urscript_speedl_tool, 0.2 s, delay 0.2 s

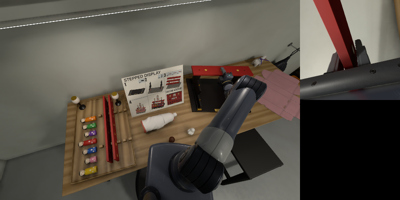R 543 655 693, 2 0 100, 0 100 0, 24. Base. Head 6 57. Camera 825, 0 84 54, 100 0 0

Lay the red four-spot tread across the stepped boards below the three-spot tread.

speedl(in_tool([-0.001, -0.002, -0.138, 0.00, 0.00, 0.00]), a=5)
rq_move(200)
set_base([0.000, 0.000, 0.00])
set_head([0.00, 0.00])
